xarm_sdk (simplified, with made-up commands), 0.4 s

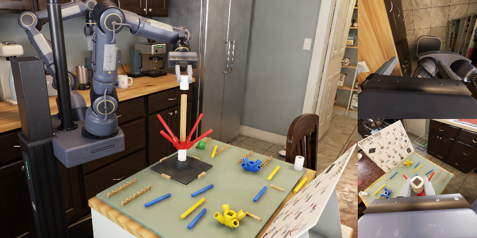R 242 -489 366, -46 -65 -61, -82 58 1, 31. L 250 251 407, 0 0 -100, 0 -100 0, 110. Base. Camera -473 -1258 580, 63 70 -33, 75 -66 2
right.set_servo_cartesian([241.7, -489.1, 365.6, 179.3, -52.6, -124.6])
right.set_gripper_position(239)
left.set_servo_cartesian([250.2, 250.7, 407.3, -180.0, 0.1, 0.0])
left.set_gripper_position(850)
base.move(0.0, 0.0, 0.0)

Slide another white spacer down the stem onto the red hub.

right.set_servo_cartesian([218.6, -514.8, 359.1, 179.4, -52.2, -125.1])
right.set_gripper_position(0)
left.set_servo_cartesian([249.9, 250.6, 407.4, -180.0, 0.2, 0.0])
